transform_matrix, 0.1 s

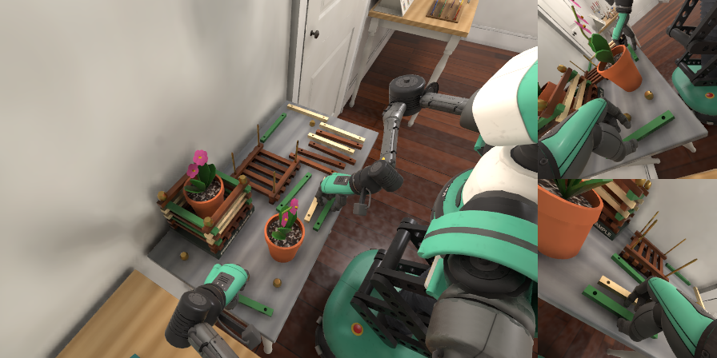R 369 56 816, 0 0 -100, 99 10 0, 12, tips 15 28 124, 15 66 126, 6 43 74, -10 40 66, -21 39 60. L 410 414 841, -1 0 -100, -25 97 1, 11, tips 15 -29 124, 15 -65 125, 6 -43 74, -10 -40 66, -21 -39 60. Base. Camera 242 513 1514, 37 -49 -79, -80 -60 0
right matrix: -0.102 0.995 0.002 0.369 0.995 0.102 -0.001 0.056 -0.001 0.002 -1.000 0.816; gripper: 0.012; thumb: 0.015 0.028 0.124; index: 0.015 0.066 0.126; middle: 0.006 0.043 0.074; ring: -0.010 0.040 0.066; little: -0.021 0.039 0.060
left matrix: -0.969 -0.248 -0.006 0.410 -0.248 0.969 0.004 0.414 0.005 0.005 -1.000 0.841; gripper: 0.011; thumb: 0.015 -0.029 0.124; index: 0.015 -0.065 0.125; middle: 0.006 -0.043 0.074; ring: -0.010 -0.040 0.066; little: -0.021 -0.039 0.060
base: 0.000 0.000 0.000

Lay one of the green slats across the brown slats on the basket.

right matrix: -0.103 0.995 0.002 0.369 0.995 0.103 -0.001 0.056 -0.001 0.002 -1.000 0.816; gripper: 0.008; thumb: 0.015 0.031 0.124; index: 0.015 0.062 0.126
left matrix: -0.969 -0.248 -0.006 0.409 -0.248 0.969 0.004 0.414 0.005 0.005 -1.000 0.841; thumb: 0.015 -0.028 0.125; middle: 0.006 -0.044 0.074; little: -0.021 -0.039 0.059
